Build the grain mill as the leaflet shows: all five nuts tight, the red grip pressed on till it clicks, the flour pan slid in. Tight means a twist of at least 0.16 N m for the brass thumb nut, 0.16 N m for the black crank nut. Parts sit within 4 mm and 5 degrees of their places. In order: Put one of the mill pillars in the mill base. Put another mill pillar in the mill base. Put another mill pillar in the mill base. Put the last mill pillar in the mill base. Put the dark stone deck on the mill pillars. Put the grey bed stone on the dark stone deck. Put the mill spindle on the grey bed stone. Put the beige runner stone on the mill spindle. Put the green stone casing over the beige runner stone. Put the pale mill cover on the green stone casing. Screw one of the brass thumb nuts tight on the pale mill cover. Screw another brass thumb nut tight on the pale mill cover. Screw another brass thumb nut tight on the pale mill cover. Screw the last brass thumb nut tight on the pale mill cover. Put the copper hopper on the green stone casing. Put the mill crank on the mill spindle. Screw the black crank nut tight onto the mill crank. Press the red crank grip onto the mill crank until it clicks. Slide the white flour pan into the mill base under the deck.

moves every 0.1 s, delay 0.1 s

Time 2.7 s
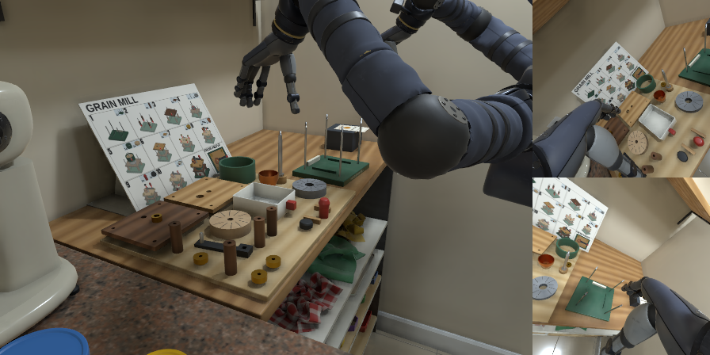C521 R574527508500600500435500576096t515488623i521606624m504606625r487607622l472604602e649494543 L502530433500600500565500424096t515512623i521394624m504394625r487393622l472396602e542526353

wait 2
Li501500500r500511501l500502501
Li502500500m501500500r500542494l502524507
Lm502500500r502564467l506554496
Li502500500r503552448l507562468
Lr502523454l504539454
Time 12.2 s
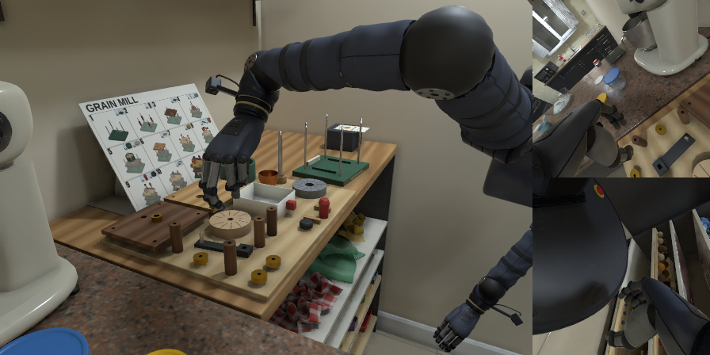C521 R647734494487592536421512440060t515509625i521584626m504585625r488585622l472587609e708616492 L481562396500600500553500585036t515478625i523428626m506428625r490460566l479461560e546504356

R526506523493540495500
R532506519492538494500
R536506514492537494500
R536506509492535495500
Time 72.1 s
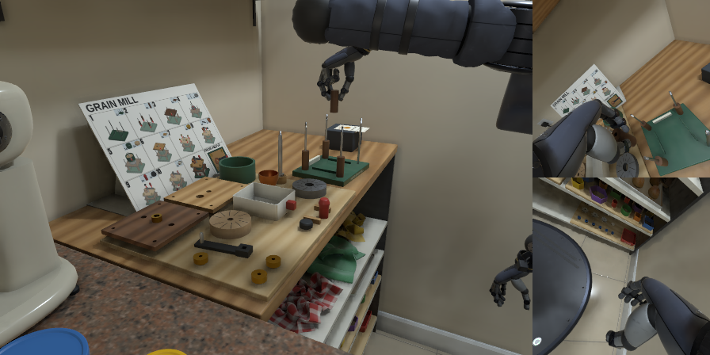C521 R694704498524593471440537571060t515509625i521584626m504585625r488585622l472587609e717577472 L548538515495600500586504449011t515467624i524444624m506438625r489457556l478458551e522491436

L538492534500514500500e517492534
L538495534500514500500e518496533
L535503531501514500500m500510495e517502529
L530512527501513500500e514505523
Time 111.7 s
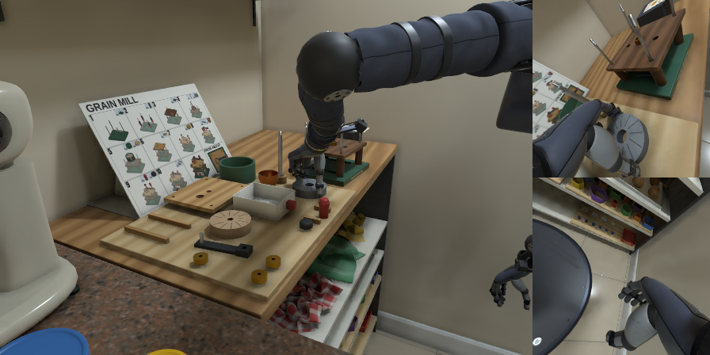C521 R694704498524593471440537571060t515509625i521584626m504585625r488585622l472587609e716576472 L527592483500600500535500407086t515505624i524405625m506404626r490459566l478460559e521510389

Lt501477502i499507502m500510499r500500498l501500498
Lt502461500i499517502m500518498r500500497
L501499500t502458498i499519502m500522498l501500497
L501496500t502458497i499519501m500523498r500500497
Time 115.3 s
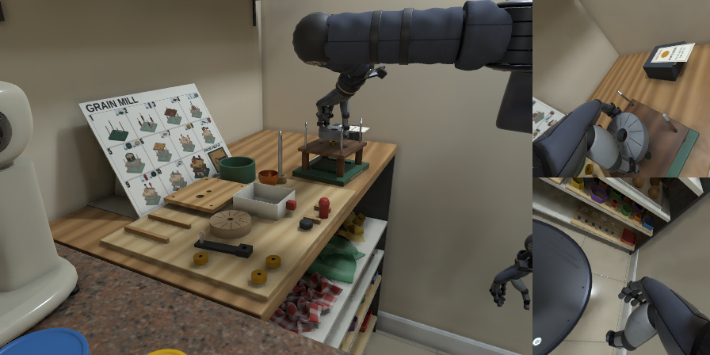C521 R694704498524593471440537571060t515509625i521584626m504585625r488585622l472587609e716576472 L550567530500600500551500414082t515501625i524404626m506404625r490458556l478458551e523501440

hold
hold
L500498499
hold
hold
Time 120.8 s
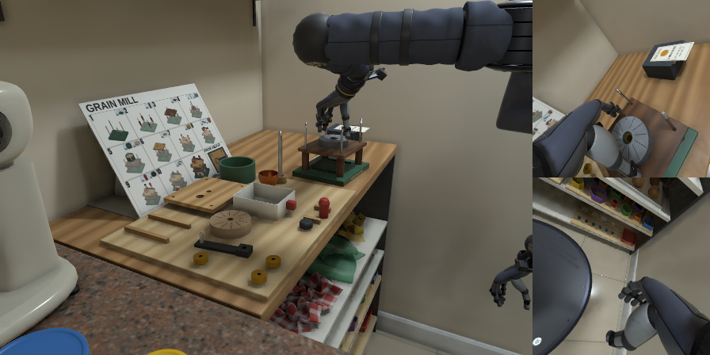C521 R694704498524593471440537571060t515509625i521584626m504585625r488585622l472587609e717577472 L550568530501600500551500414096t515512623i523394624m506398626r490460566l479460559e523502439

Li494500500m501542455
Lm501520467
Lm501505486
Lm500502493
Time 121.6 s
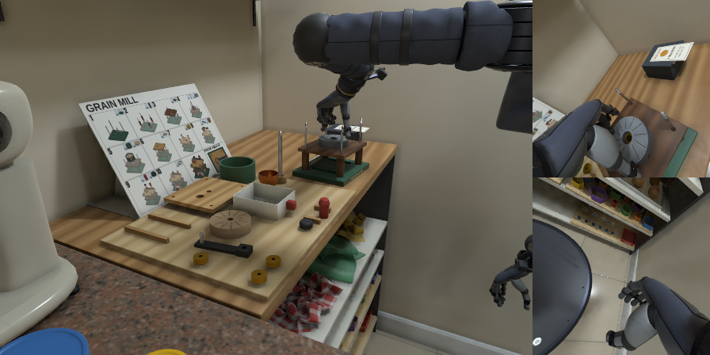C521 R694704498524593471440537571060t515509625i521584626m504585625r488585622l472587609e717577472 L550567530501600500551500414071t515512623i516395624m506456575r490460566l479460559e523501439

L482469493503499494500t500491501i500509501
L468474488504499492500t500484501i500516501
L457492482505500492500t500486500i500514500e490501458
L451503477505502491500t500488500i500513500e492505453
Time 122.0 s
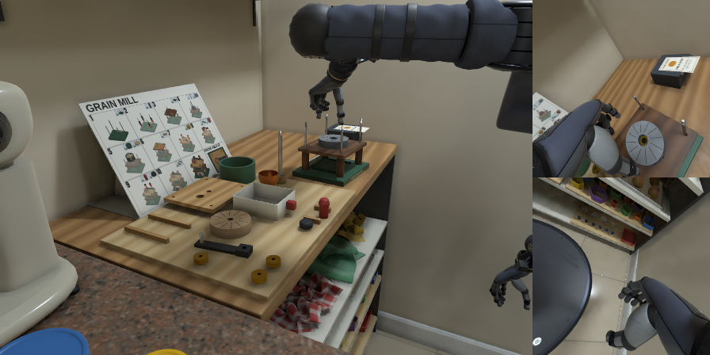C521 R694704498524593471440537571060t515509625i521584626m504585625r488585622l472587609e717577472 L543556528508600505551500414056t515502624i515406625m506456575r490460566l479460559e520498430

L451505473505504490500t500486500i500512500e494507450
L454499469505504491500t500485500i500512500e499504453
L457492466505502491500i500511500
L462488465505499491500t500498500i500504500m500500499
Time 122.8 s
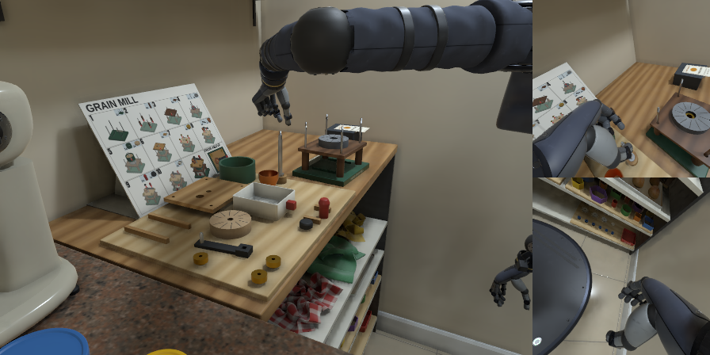C521 R694704498524593472440537571060t515509625i521584626m504585625r488585622l472587609e717577472 L509553502533592520550500413013t516473623i517435624m506456573r490460565l479460559e519502393

L500507500t499502500i499498500m500500501r500501500l500501500
Lt500492499i500506499m500500499r500500499l501500499
Lt500507502i499492502m500500501r500500501l501500501
hold
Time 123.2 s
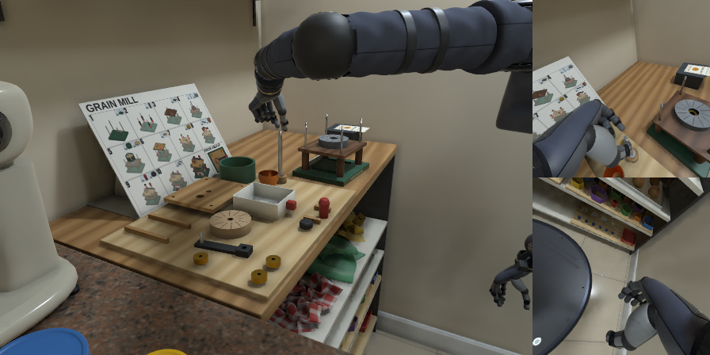C521 R694704498524593471440537571060t515509625i521584626m504585625r488585622l472587609e717577472 L508556501535591521551500414012t515472623i516435624m506457574r490460565l478461559e520503392

L500504502m500500501
L499510504500500499500
L498518504
L498526502e499505506
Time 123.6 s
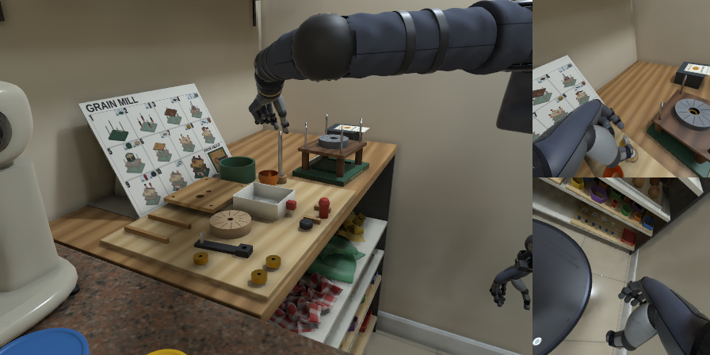C521 R694704498524593471440537571060t515509625i521584626m504585625r488585622l472587609e717577472 L508558502535591521551500414018t515477625i515430626m506457574r490460566l479461560e519504393

L500532500
L500533500
L500534500
L500533500
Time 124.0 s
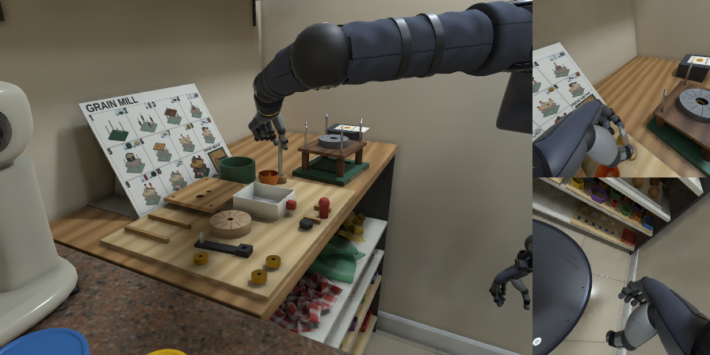C521 R694704498524593471440537571060t515509625i521584626m504585625r488585622l472587609e717577472 L507571502536591521551500414019t515477625i515430626m506456574r490460566l479461560e519508396

L500528500
L500520500
L500511499
L500505499
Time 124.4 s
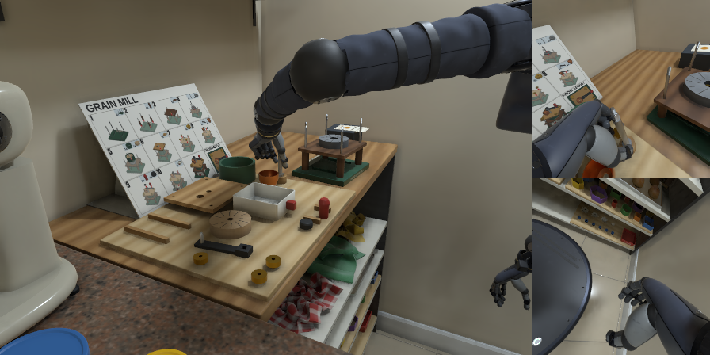C521 R694704498524593471440537571060t515509625i521584626m504585625r488585622l472587609e717577472 L507583503536591521551500414019t515477625i515430626m506456574r490460566l479461560e519513398

hold
hold
Lt500494500i500505500
L501499500t500493500i500506500
L501499499i500506500
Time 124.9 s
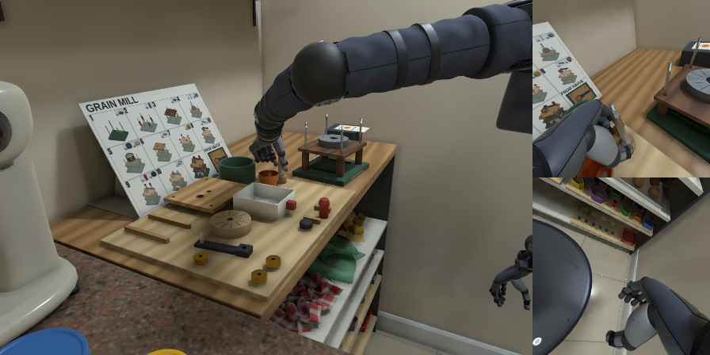C521 R694704498524593471440537571060t515509625i521584626m504585625r488585622l472587609e717577472 L507584502535591521551500414017t515476625i515431626m506456574r490460566l479461560e519513398

Lt500495500i501506500
Lt500495500i501506500
Lt500495500i501506500
Lt499495500i500506500
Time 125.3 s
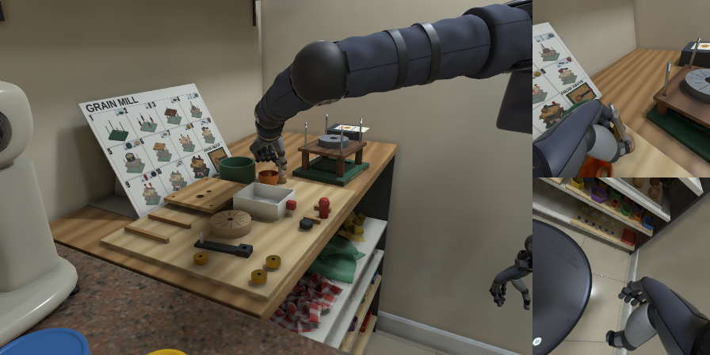C521 R694704498524593471440537571060t515509625i521584626m504585625r488585622l472587609e717577472 L508584502535591521551500414006t515468625i516439626m506456574r490460566l479461560e519513398

Lt499495500i500506500
Lt500497499i500504499
Lt501492497i501508496m500500498r500500499l500500499
Lt502487495i503513494m500500497r500500497l500500497
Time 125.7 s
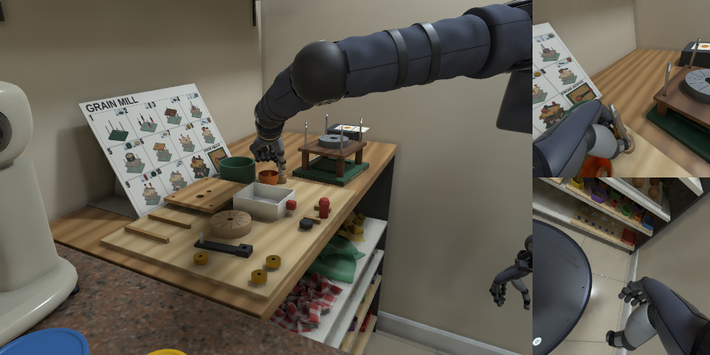C521 R694704498524593471440537571060t515509625i521584626m504585625r488585622l472587609e717577472 L508584502535591521551500414001t515465625i516442627m506457574r490460566l479461560e519513398

Lt502486495i503514495m500500497
L500495500m500500497r500500497
L500490500m500500497r500500497l501499498
L500482500m500500497l501499498
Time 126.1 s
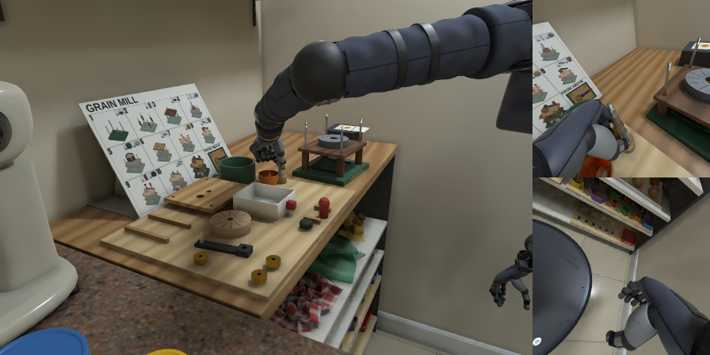C521 R694704498524593471440537571060t515509625i521584626m504585625r488585622l472587609e717577472 L508584502535591521551500414000t515464624i517443626m506456571r490460563l479461557e519513398

L501477500m500500497r500500497l501499498
L501478501m500500497r500500497l500500498e499489498
L500482501
L500490500i501514494m500500497r500499497l500500498
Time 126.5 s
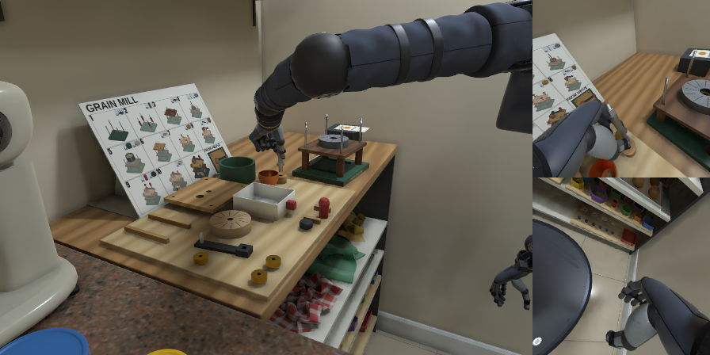C521 R694704498524593471440537571060t515509625i521584626m504585625r488585622l472587609e717577472 L508575502535591521551500414000t515464624i517443626m506456567r490460560l479460554e519509396

hold
hold
L500499500i502513495m500499498r499499499l500499499
L500498500
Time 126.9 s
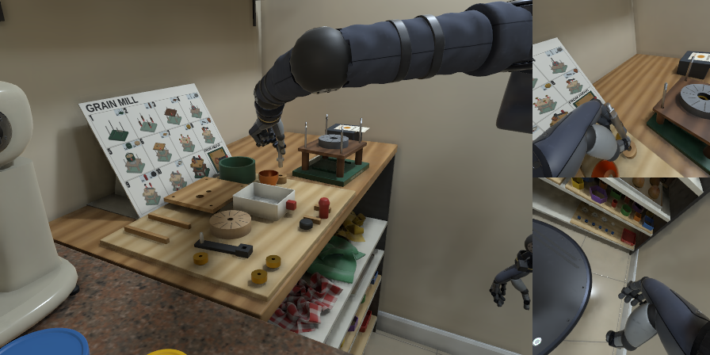C521 R694704498524593471440537571060t515509625i521584626m504585625r488585622l472587609e716577472 L508573502535591521551500414000t515465624i516443625m507456564r490459557l479460552e519508396

L501491500
L502482500500501500500r500498499l500499499
L506470502500501501500
L514463505500501501500
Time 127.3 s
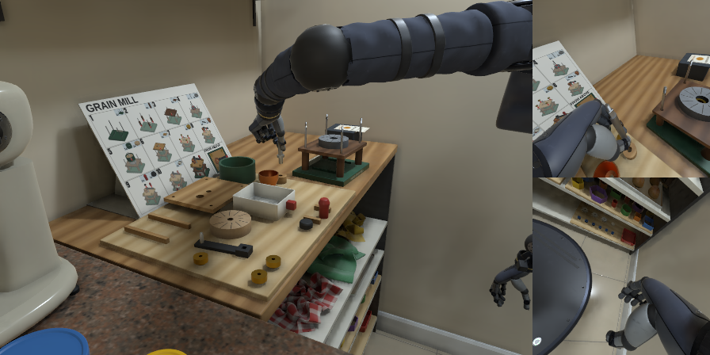C521 R694704498524593471440537571060t515509625i521584626m504585625r488585622l472587609e716577472 L508569502535591521551500414000t515464624i517443625m506455563r490458556l478458552e519507395

L527468510501502501500
L539479515501503501500e498490507
L543487520500503501500
L543490524500502501500t503487496
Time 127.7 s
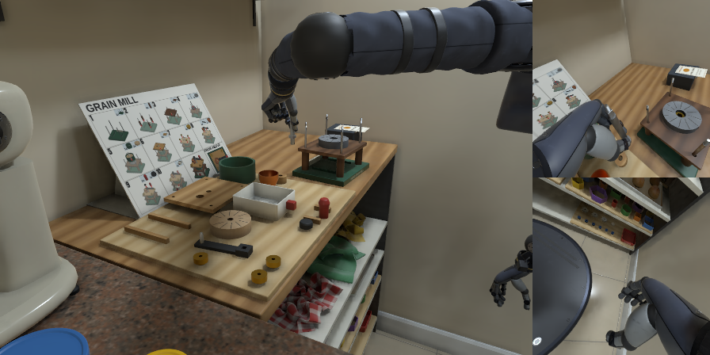C521 R694704498524593472440537571060t515509625i521584626m504585625r488585622l472587609e717577472 L519557506534592521548502412000t515464624i517443625m506455563r490457556l478458551e519502395

L541491528500502501500
L540489530501502501500
L538486531e499494534
L535486531501500501500e501492537
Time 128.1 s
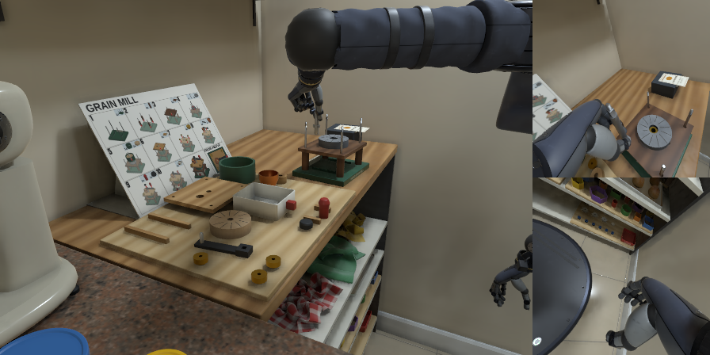C521 R694704498524593471440537571060t515509625i521584626m504585625r488585622l472587609e717577472 L536552518533592520545503411000t516465624i517443625m506455563r490457556l478458551e518501407

L527500527e502499533
L520516520501501501500e503508525
L510522510501501501500e502511514
L503517503
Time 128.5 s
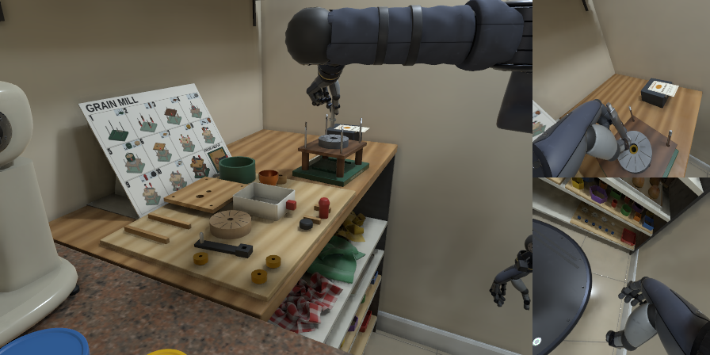C521 R694704498524593471440537571060t515509625i521584626m504585625r488585622l472587609e716577472 L548551529532592520545504411000t516465624i517443625m506455563r490457556l478458551e518501421

L500509499
hold
hold
hold
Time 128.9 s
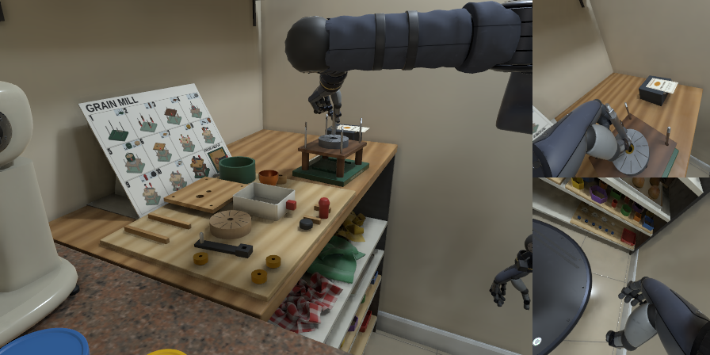C521 R694704498524593472440537571060t515509625i521584626m504585625r488585622l472587609e717577472 L549557530532592521544505411000t516465624i517443625m506455563r490457556l478458551e519503423

L500502500499500500500
L499505499497500499500
L499507499
L500506499
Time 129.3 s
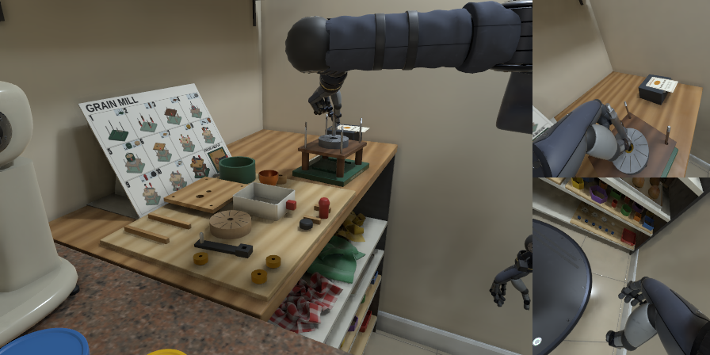C521 R694704498524593471440537571060t515509625i521584626m504585625r488585622l472587609e717577472 L549559530532593519545503411000t516465624i517443625m506455563r490457556l478458551e519503423

L501506499499500500500
L500504500
L500503500
L500501500
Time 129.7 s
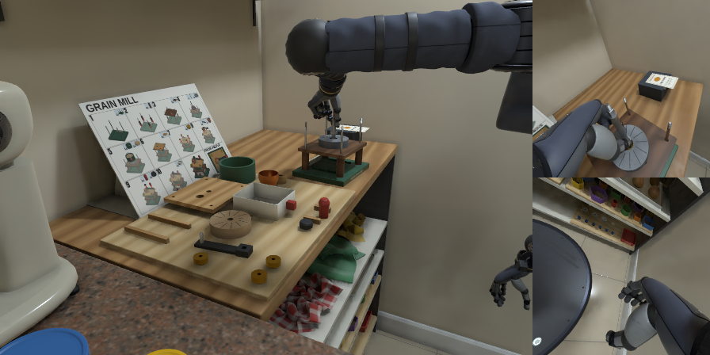C521 R694704498524593471440537571060t515509625i521584626m504585625r488585622l472587609e717577472 L549561530533593518545501410000t516465624i517443625m506455563r490457556l478458551e519504424

hold
L499499500
L500499499
hold
L501500499
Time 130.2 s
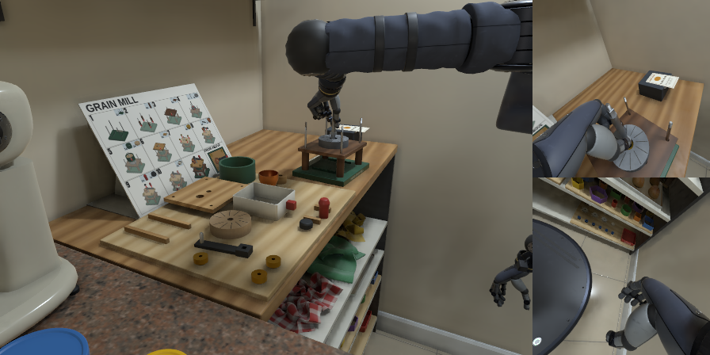C521 R694704498524593471440537571060t515509625i521584626m504585625r488585622l472587609e717577472 L549562530533593518545501410000t516465624i517443625m506455563r490457556l478458551e519505423

L501500500
hold
L501499501
L501499501
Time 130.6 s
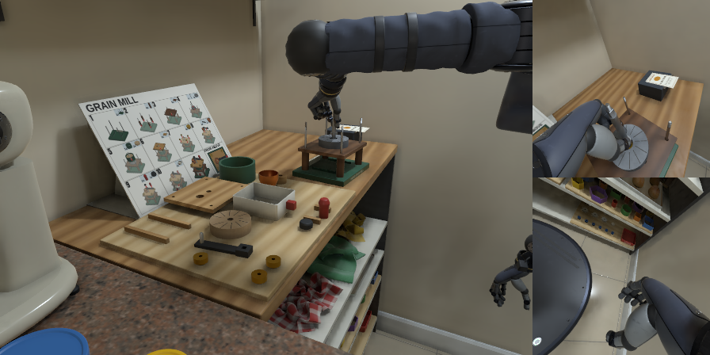C521 R694704498524593471440537571060t515509625i521584626m504585625r488585622l472587609e717577472 L549562530533593518545501410000t516465624i517443625m506455563r490457556l478458551e519505423

L500499501
L499499501
L499500500
L499501499
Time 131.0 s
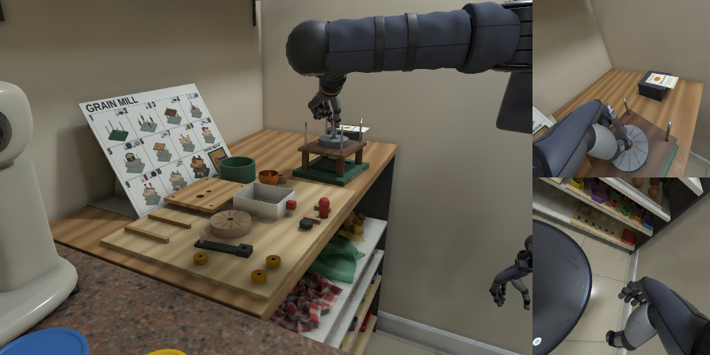C521 R694704498524593471440537571060t515509625i521584626m504585625r488585622l472587609e717577472 L549562530533593518545501410000t516465624i517443625m506455563r490457556l478458551e519505424

L500502499
L501502499
hold
hold
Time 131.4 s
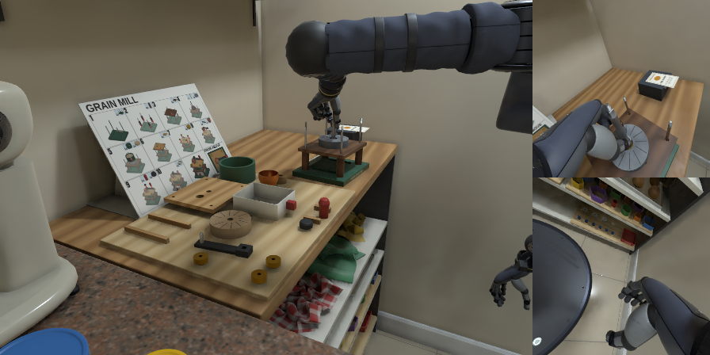C521 R694704498524593471440537571060t515509625i521584626m504585625r488585622l472587609e717577472 L549562530533593518545501410000t516465624i517443625m506455563r490457556l478458551e519505424

hold
L500502500
L500504500
L500506500
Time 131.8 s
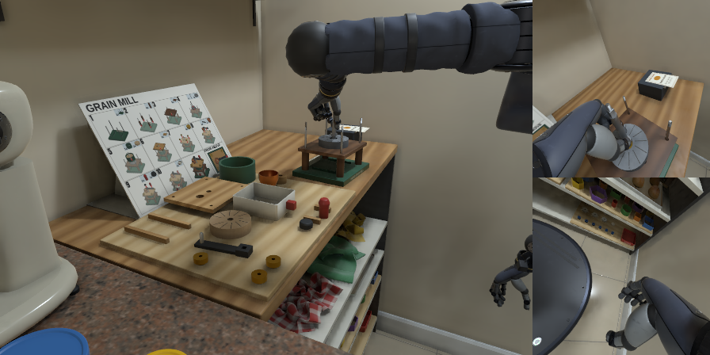C521 R694704498524593471440537571060t515509625i521584626m504585625r488585622l472587609e717577472 L549563530533593518545501410000t516465624i517443625m506455563r490457556l478458551e519505424

L500506500
L500505500
L500504500
L500503499
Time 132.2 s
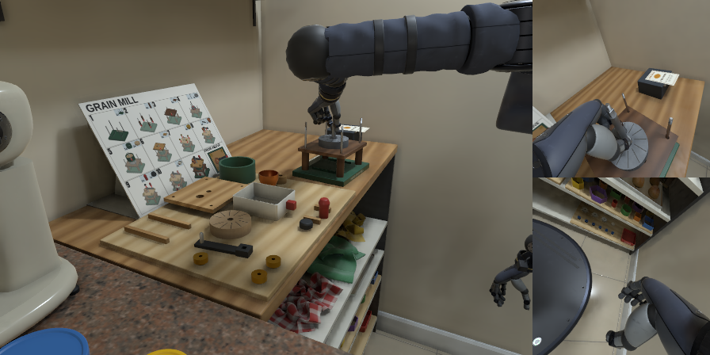C521 R694704498524593471440537571060t515509625i521584626m504585625r488585622l472587609e717577472 L549566530533593518545501410000t516465624i517443625m506455563r490457556l478458551e519507424

hold
hold
L500499500
Lt502489497i501510497
Lt501496499i500503499
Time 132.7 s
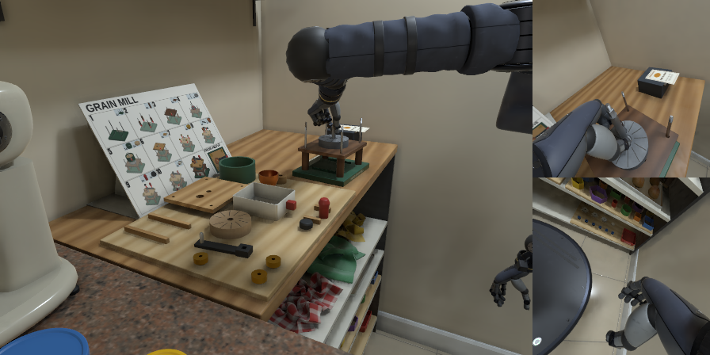C521 R694704498524593471440537571060t515509625i521584626m504585625r488585622l472587609e717577472 L549566530533593518545501410000t516465624i517443625m506455563r490457556l478458551e519507424

Lt500501500i500499500
Lt500503500i500498500
Lt500504500i500497500
Lt500504500i500496500
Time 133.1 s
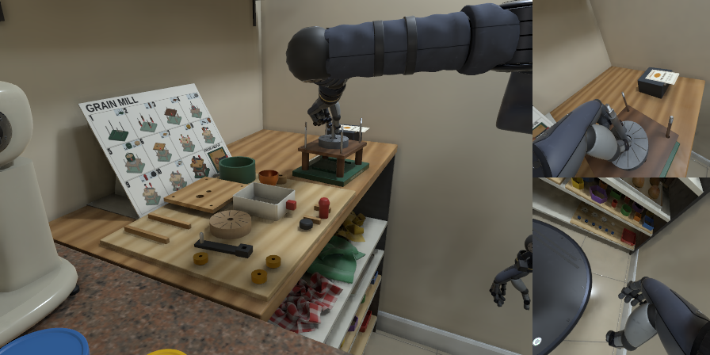C521 R694704498524593471440537571060t515509625i521584626m504585625r488585622l472587609e717577472 L549566530533593518545501410003t516466625i517442626m507455563r490457556l478458551e519507424

Lt499510500i499489500m500501505r500502504l501502503
Lm500501504r500501503l500501503
Lm500501508r500502507l500501504
Lt500502500m500500506r500500504l500501502
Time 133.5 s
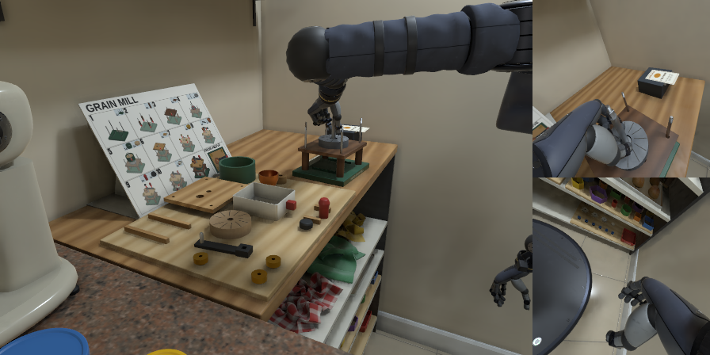C521 R694704498524593471440537571060t515509625i521584626m504585625r488585622l472587609e717577472 L549566530533593518545501410013t515473625i516434626m507456565r490458558l478459552e519507424

Li499499500m500500506r500500504l501503504
Lm500500502r500500502l501502503
Lm500500502r500500502l501501503
Lr500500502
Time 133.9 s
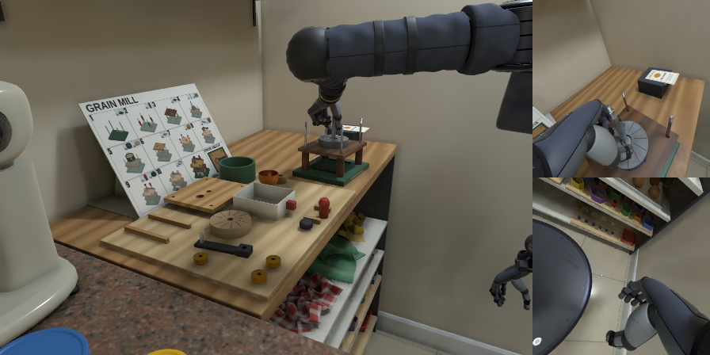C521 R694704498524593471440537571060t515509625i521584626m504585625r488585622l472587609e717577472 L549566530533593518545501410019t515477624i515429626m507457573r490459563l479462557e519507424

Lr500500502
Lr500501501l500499501
Lr500501501
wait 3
L500499500
L500491500
L500481500e499488499
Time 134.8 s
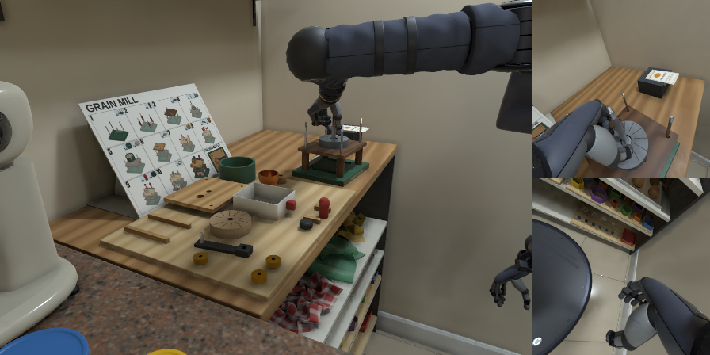C521 R694704498524593471440537571060t515509625i521584626m504585625r488585622l472587609e717577472 L549566530533593518545501410019t515477625i515429626m507457574r490460566l479461559e519507424

L500470500e499483499
L501461500e500479498
L501458500
L500459500
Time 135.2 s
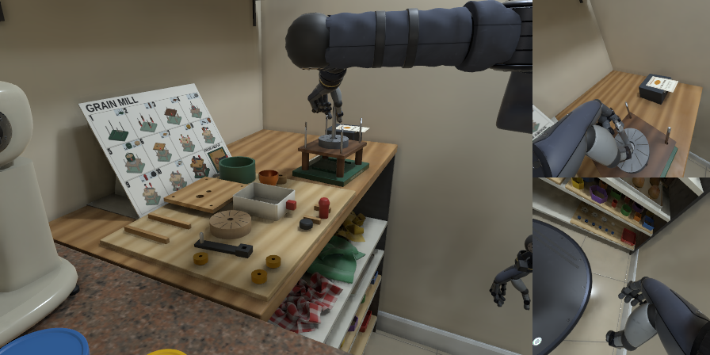C521 R694704498524593471440537571060t515509625i521584626m504585625r488585622l472587609e716576472 L549557530533593518545501411019t515477625i515429626m507457574r490460566l479461559e519501423

L500468500
L500478500
L500490500
hold
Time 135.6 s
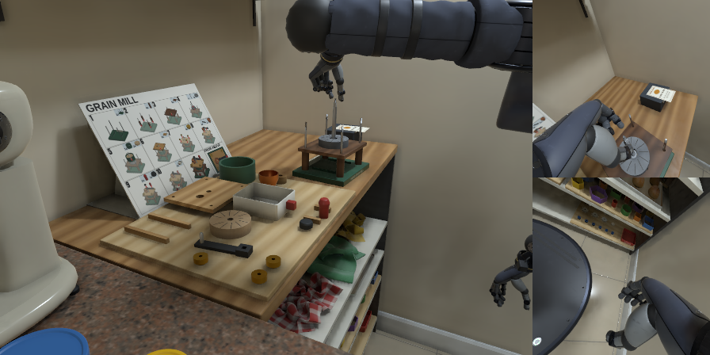C521 R694704498524593471440537571060t515509625i521584626m504585625r488585622l472587609e716576472 L549540530532593518545501410019t515477625i515429626m507457574r490460566l479461559e519495422

L500500500
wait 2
Lt500504501i500495501m499500505
Lt500514502i502484502m499495523
Lt500526501i505474501m498472544
